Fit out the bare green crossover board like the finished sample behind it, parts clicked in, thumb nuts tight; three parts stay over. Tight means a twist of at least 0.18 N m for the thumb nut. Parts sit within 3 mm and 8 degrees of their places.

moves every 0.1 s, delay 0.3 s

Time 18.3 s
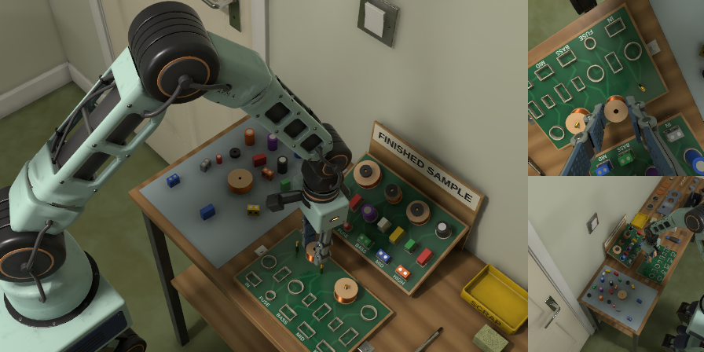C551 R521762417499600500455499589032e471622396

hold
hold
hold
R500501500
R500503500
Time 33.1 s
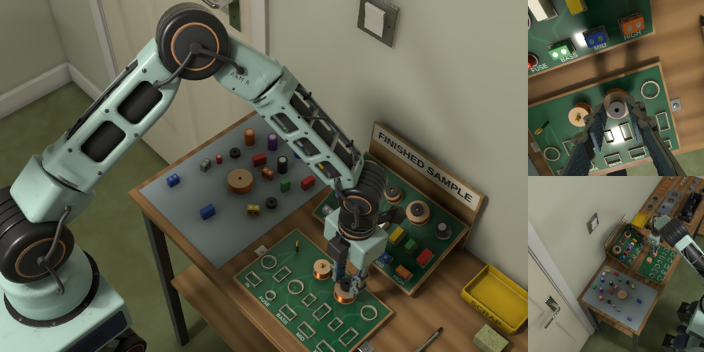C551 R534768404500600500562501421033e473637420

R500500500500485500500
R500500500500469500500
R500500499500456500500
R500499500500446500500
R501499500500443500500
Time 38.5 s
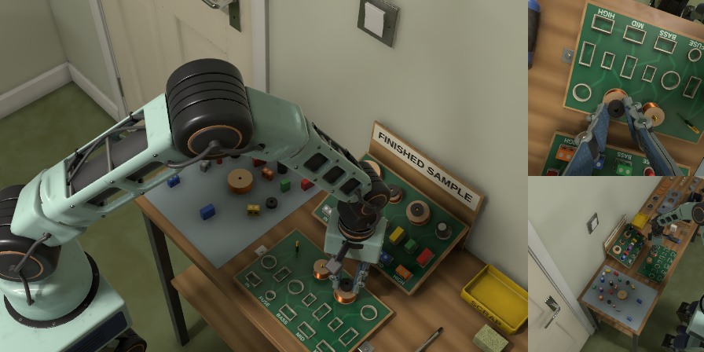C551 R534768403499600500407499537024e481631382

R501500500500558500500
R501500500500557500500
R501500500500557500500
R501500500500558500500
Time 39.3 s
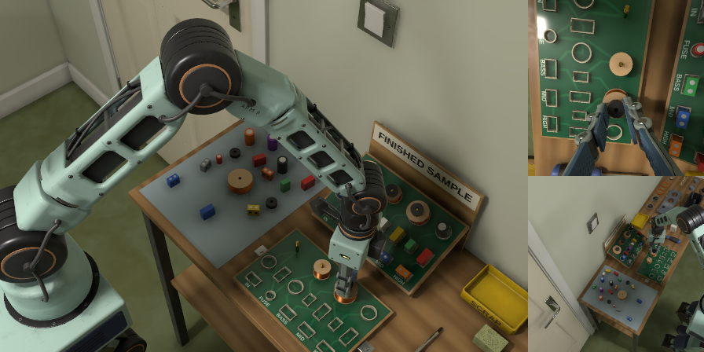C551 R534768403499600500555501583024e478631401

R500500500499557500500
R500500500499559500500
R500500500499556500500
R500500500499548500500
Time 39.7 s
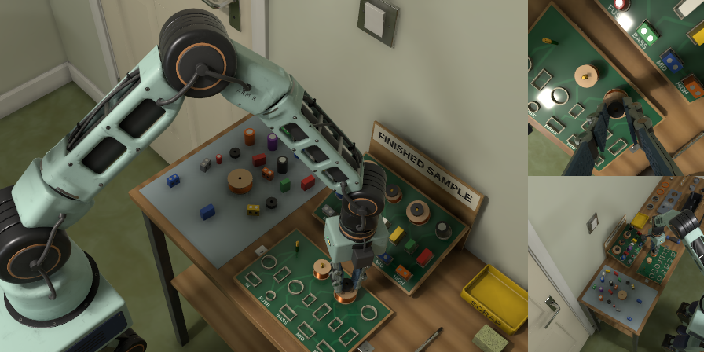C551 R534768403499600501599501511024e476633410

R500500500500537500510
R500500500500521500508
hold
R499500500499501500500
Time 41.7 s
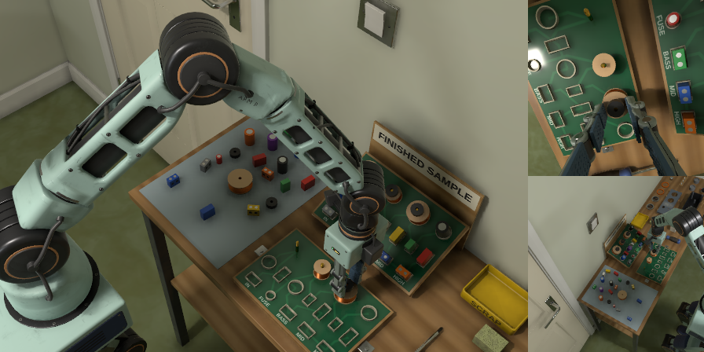C551 R534768403499600500568501573033e477631403

R500500500500442500500
R500500500500442500500e506500475
R500500500500443500500
R500500500500441500500
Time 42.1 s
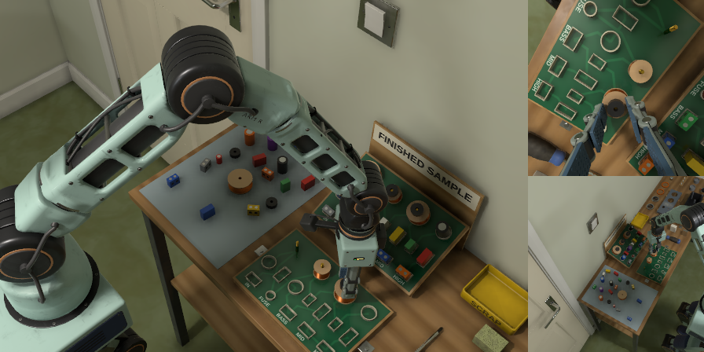C551 R534768403499600500486500599033e479630394

R499500500500443500500
R500500500500442500500
R500500500500442501500
R500501500500442501500
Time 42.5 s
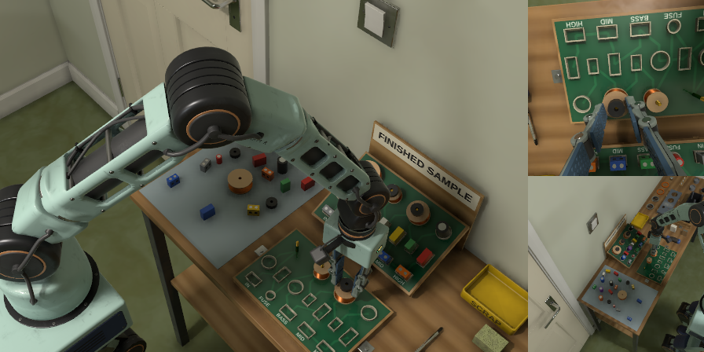C551 R534768404500600500414500552033e481631384

R500500500500441500500
R500500500500443500500
R499500500500443500500
R500500500500442500500
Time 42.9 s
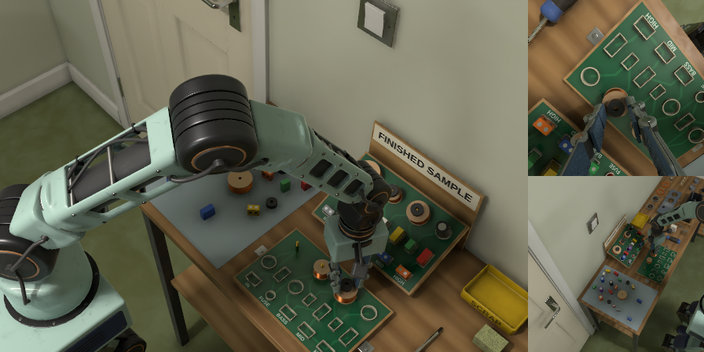C551 R534768404499600500406499466033e483633375

R500500500501442500500
R500501500500441500500
R500501500500444500500
R499500500500452500500
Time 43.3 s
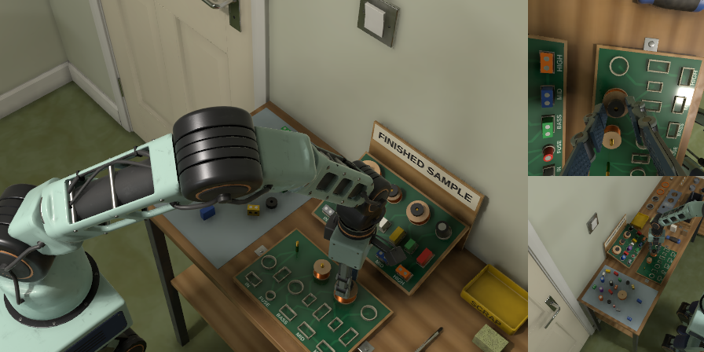C551 R534768404500600500466500406033e484636366

R500500500500463500467
R500500500500480500500
hold
hold
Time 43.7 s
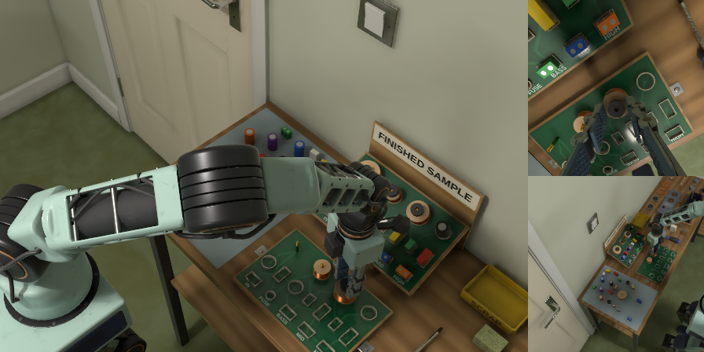C551 R534768404500600500547500412033e485640358

hold
hold
hold
hold
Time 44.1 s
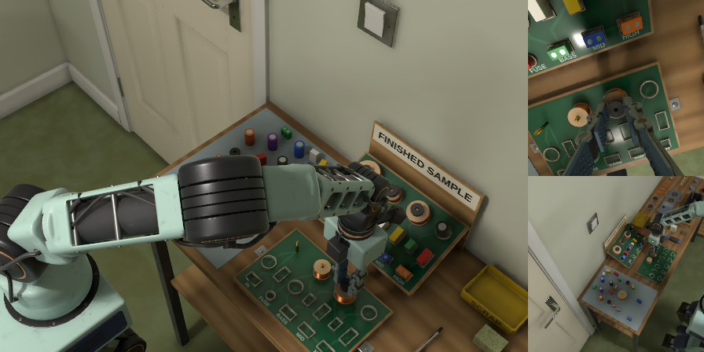C551 R534768404500600500562500421024e485641357

R500500500500514500500
R500500500500531500500
R500500500500545501500e498493511
R500500500500553500500
R500500500500557500500
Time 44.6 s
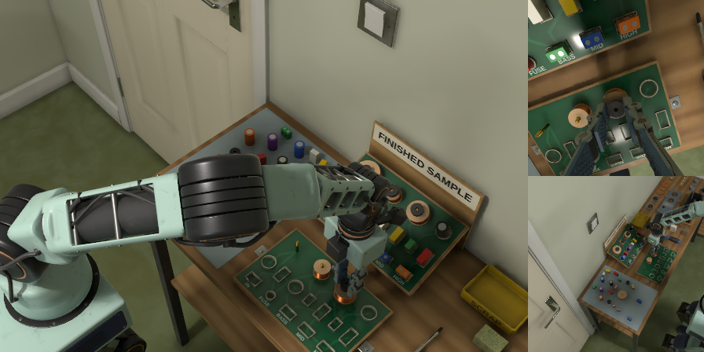C551 R534768404500600500555500416024e485641358

R500500500500557500500
R500500500500557500500
R500500500500559500500
R500500500500559500500
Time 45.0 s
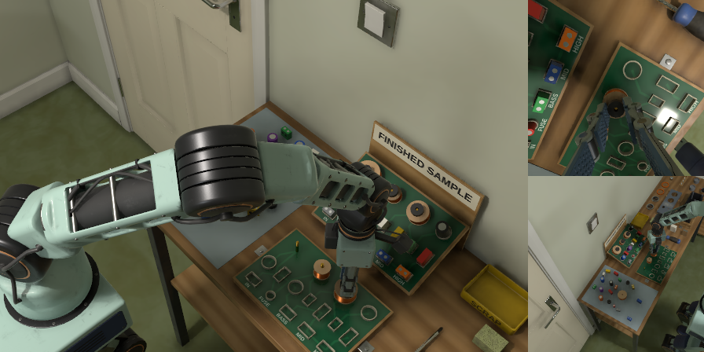C551 R534768404500600500481500402024e484637364

R500500501500559500500
R500500501500558500500
R500500501500558500500
R500500501499557500500
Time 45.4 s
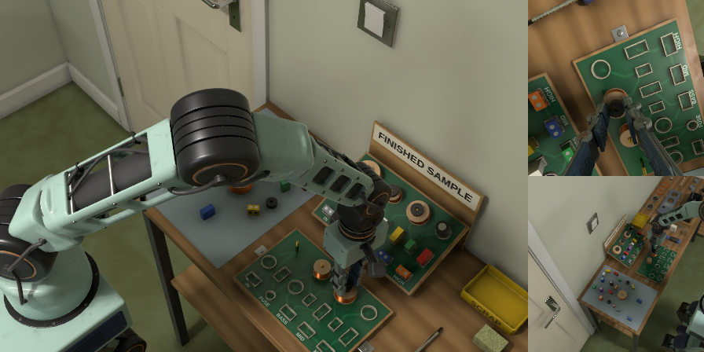C551 R534768403499600501412500452024e483633373

R500500501499557500500
R500500501500558500500
R500500500500559500500
R500500500500558500500
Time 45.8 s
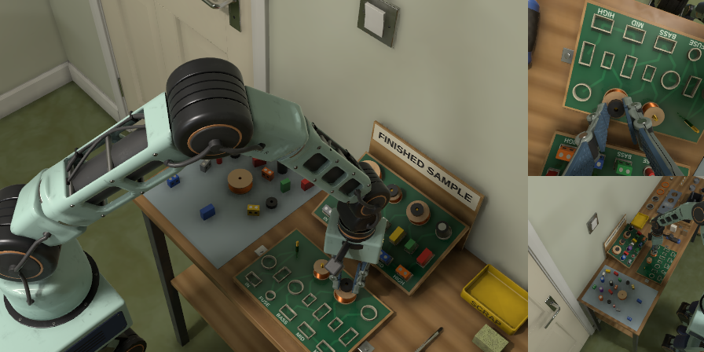C551 R534768403500600500407500537024e481631383

R500500500500559500500
R500500500500559500500
R500500500500559500500
R500500500500558500500
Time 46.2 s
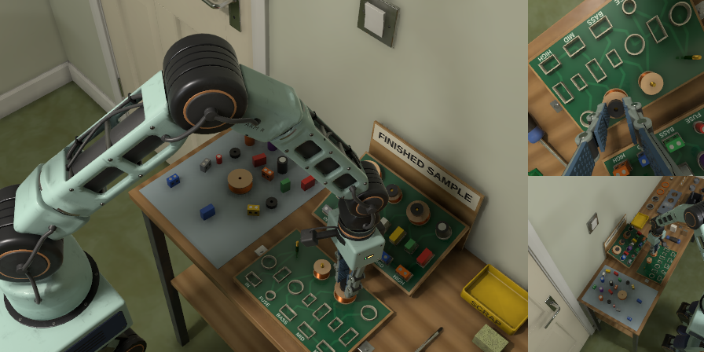C551 R534768403499600500470500595024e479630392

R500500500500558500500
R500500500500558500500
R500500500500558500500
R500500500500559500500e496505518
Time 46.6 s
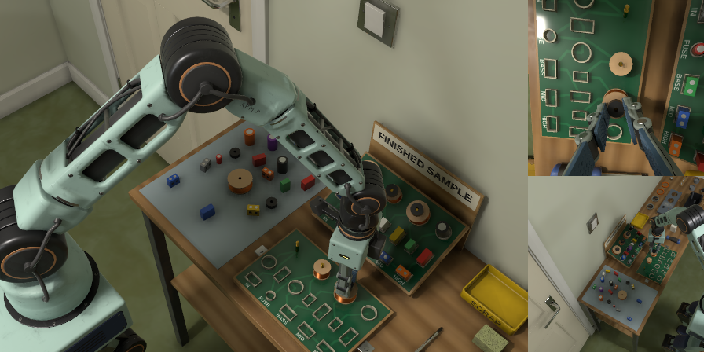C551 R534768403499600500555500583024e477631402

R500500501500558500500
R500500501499558500500
R500500501499556500500
R500500501500549500500
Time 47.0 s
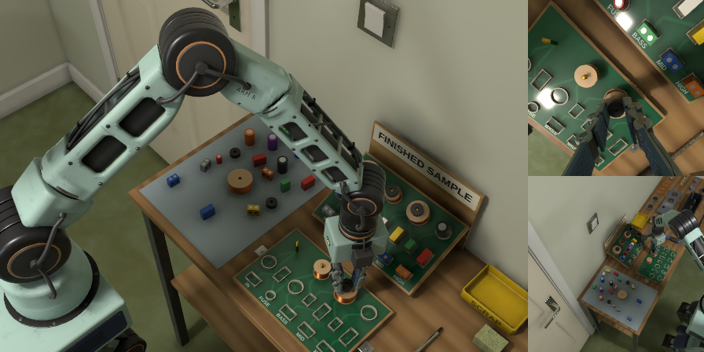C551 R534768403499600501600501510024e476633410

R500500500500538500510
R500500500500521500509
hold
hold
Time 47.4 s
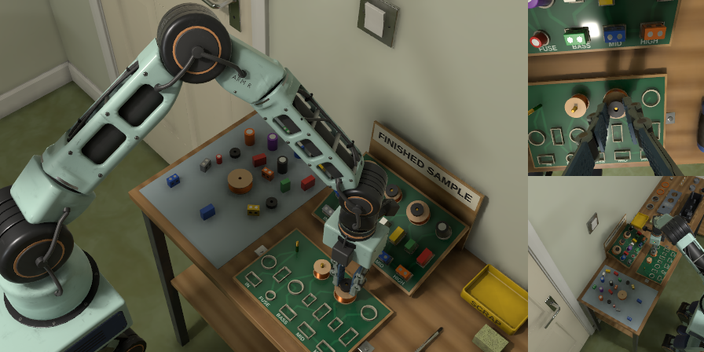C551 R534768403499600500575501434024e474636418

hold
hold
R500500500500485500500
R500500500500469500500
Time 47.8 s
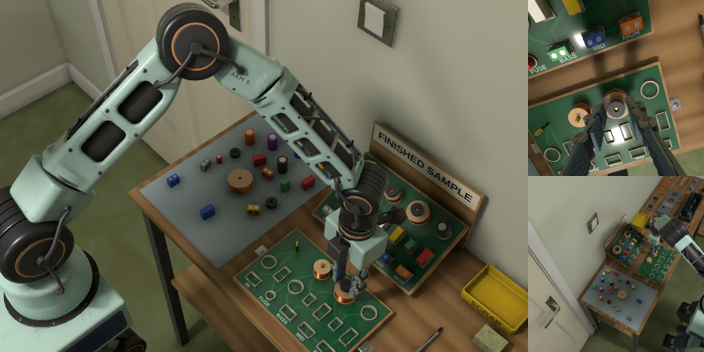C551 R534768403500600500561501421033e473637420

R500500500500456500500
R500500500500447500500
R500499500500442500500
R500499500500442500500
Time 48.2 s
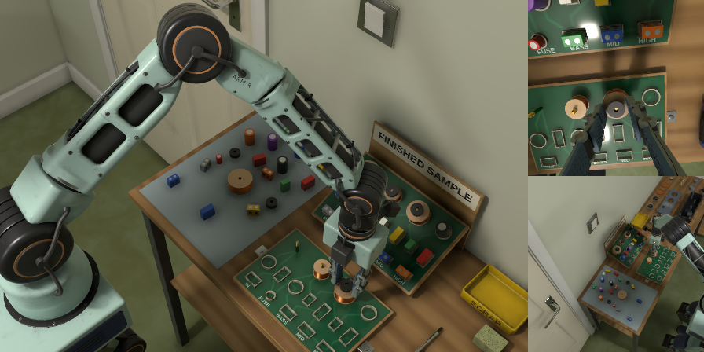C551 R534768403499600500582501443033e474636418

R500499500500442500500
R500500499500441500500
R500500500500442500500
R500500500500443500500
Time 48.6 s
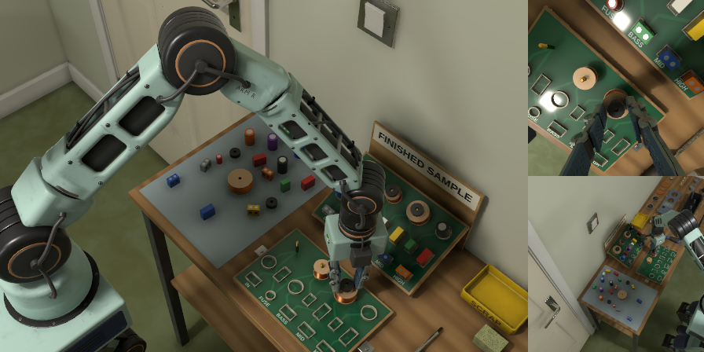C551 R534768404499600500596501527033e476633410

R500500500500441500500
R500500500500442500500
R500500500500443500500
R500500500500442501500
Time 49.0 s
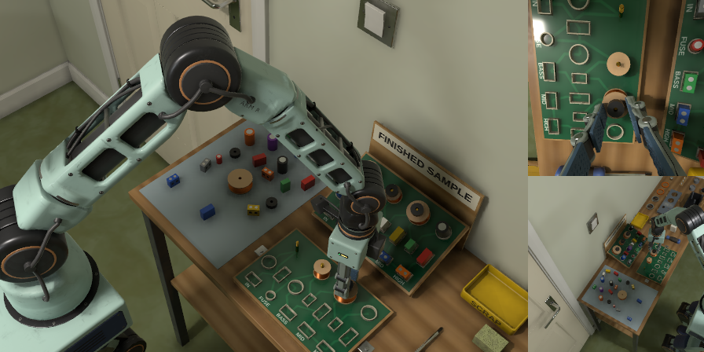C551 R534768403500600500540501592033e478631401

R500500500500442501500
R500500500500442500500
R500500500501443500500
R500500500500442500500
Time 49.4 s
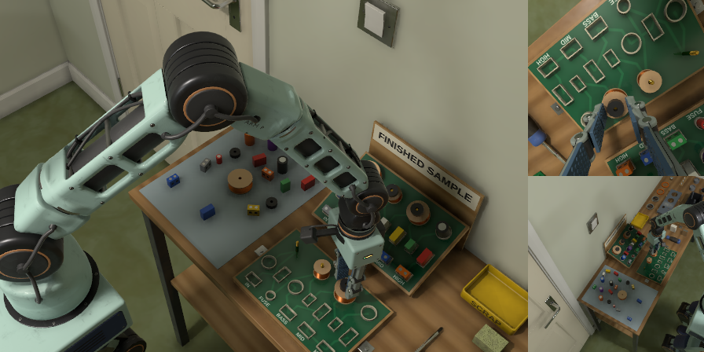C551 R534768404499600500454500589033e479630392

R500500499500442500500
R499500500500442500500e505506475
R500500500500443500500
R500500500500442500500
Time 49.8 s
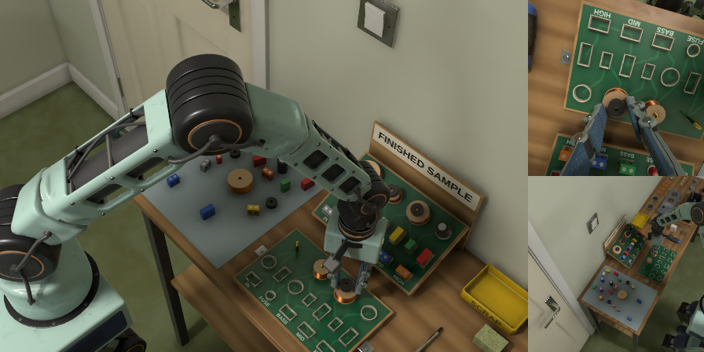C551 R534768404500600500402500521033e481631383

R500500500500442500500
R500501500500443500500
R500501500500442500500
R500500500500442500500
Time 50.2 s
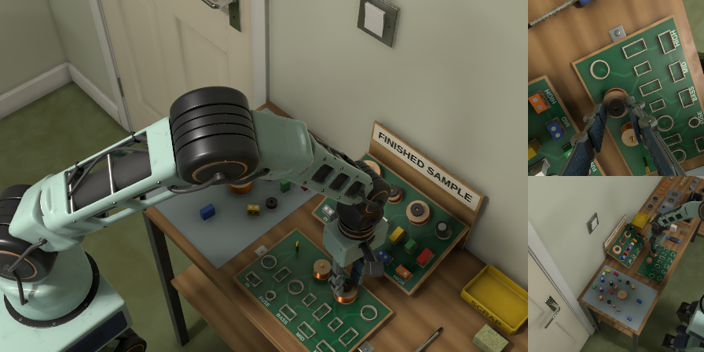C551 R534768404500600500422500438033e483633373

R499500500500443501500
R500500500500443500500
R500500500500451500500
R499500500500462500467
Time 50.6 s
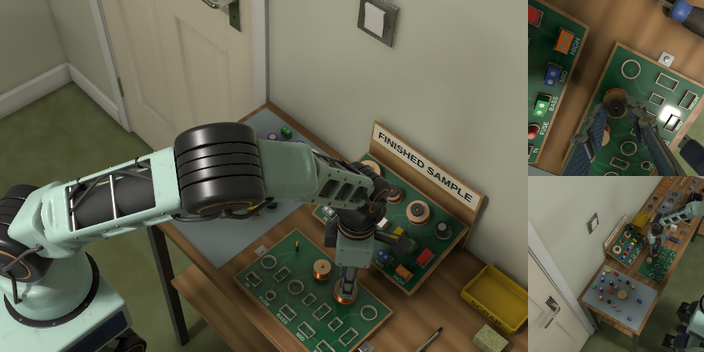C551 R534768404500600500498500400033e484637364

R500500501500479500500
hold
hold
hold
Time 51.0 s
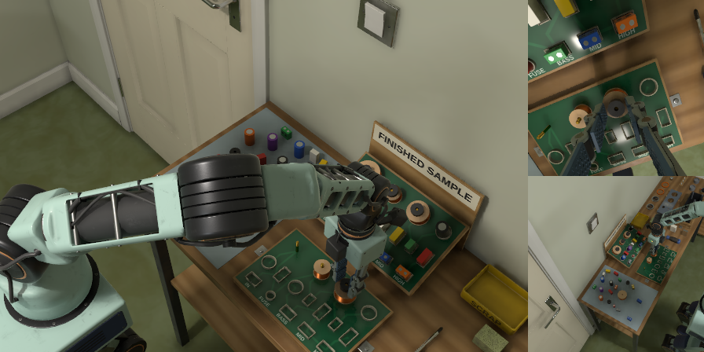C551 R534768404500600500560500420028e485641357

hold
hold
hold
R500500500501514500500
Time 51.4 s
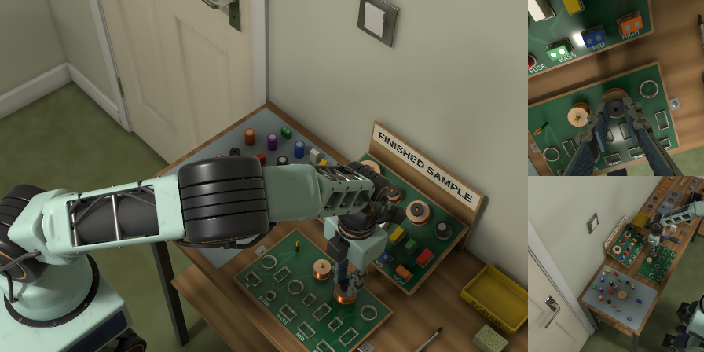C551 R534768404500600500562500421023e486641357

R500500500501530500500
R500500500500543500500
R500500501500551500500
R500500501500556500500e498492516
R500500500500556500500
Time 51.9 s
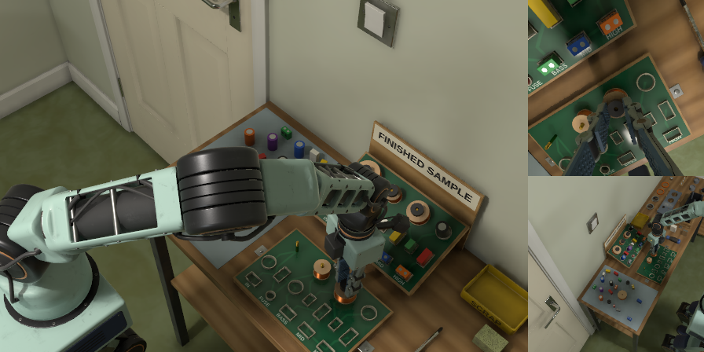C551 R534768404500600500536500407023e485640358

R500500500500557500500
R500500500500556500500
R500500500500555500500
R500500500500556500500
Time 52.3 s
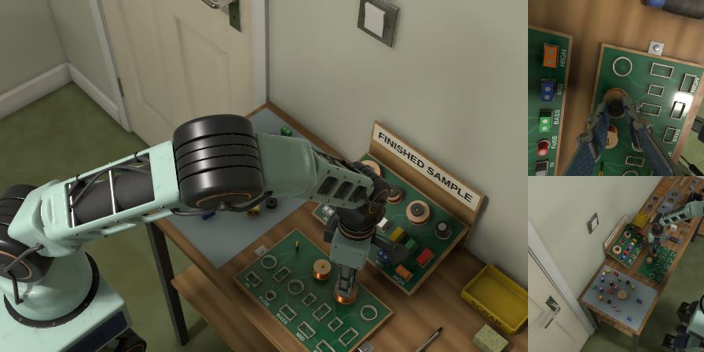C551 R534768404500600500454500411023e484636366

R500500500500556500500
R500500500500556500500
R500500500500557500500
R500500501500555500500
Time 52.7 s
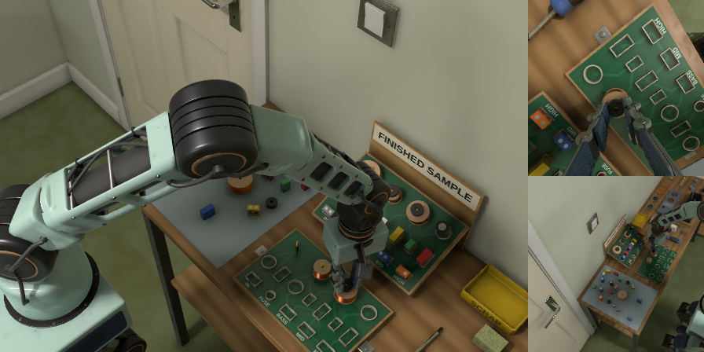C551 R534768404500600500403500476023e483633375

R500500501500556500500
R500500500500556500500
R500500500500556500500
R500500500500556500500
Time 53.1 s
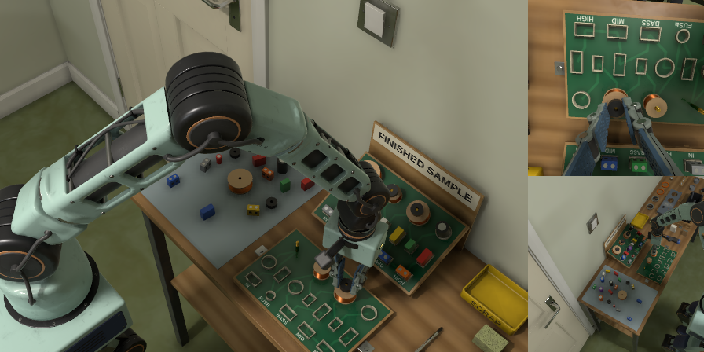C551 R534768403500600500418500558023e481631384

R500500500500557500500
R500500500500557500500
R500500500500556500500
R500500501500556500500
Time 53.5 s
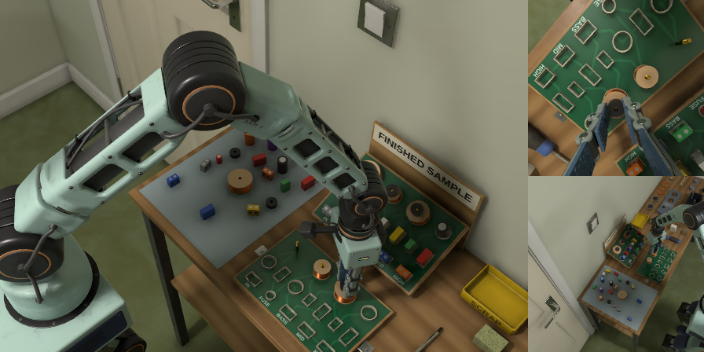C551 R534768403500600500490500600023e479630392

R500500501500556500500
R500500501500556500500
R500500501500556500500
R500500501500555500500
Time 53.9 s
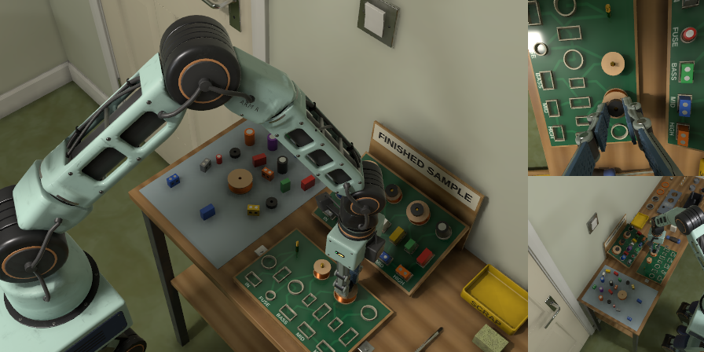C551 R534768403499600500568500573023e477631402

R500500501500556500500
R500500501500555500500
R500500501500547500500
R500500501500536500500
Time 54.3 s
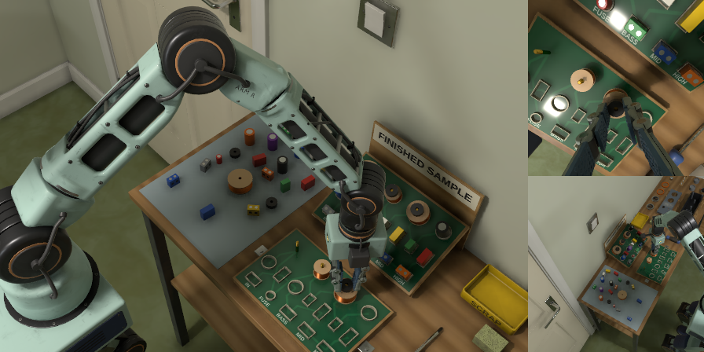C551 R534768403499600500600501496023e475633411

R500500501500526500500
R500500501500519500500
R500500501500516500500
R500500501500516500500
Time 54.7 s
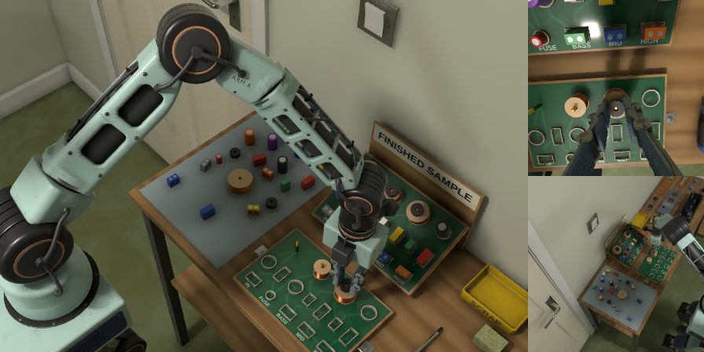C551 R534768403499600500577501436023e474636418

R500500501500515500500
R500500501500515500500
R500500501500516500500
R500500501500515500500
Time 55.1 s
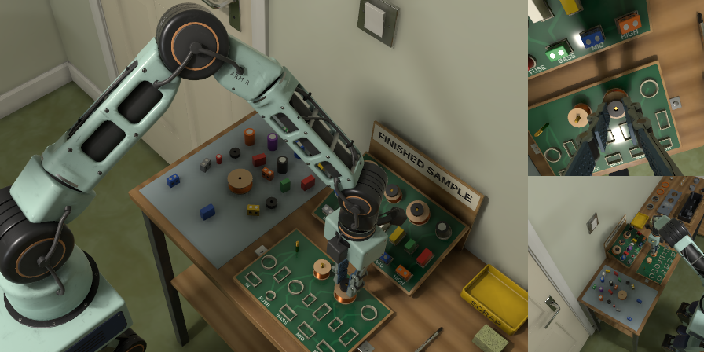C551 R534768403500600500558500418023e473637421

R500500501500515500500
R500500501500516500500
R500500501500516500500
R500500501500515500500
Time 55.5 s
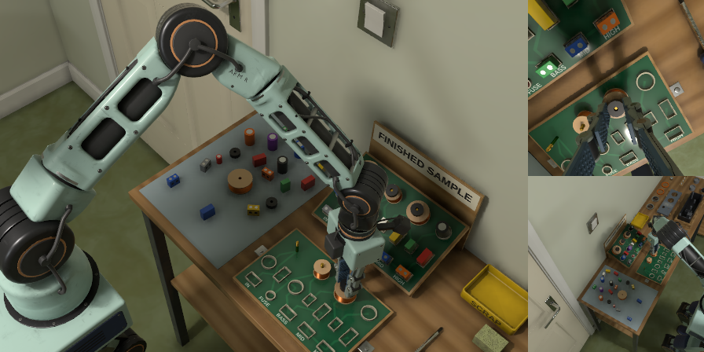C551 R534768403500600500537500407023e473639423

R500500501500515500500
R500500501500515500500
R500500501500512500500
R500500501500508500500
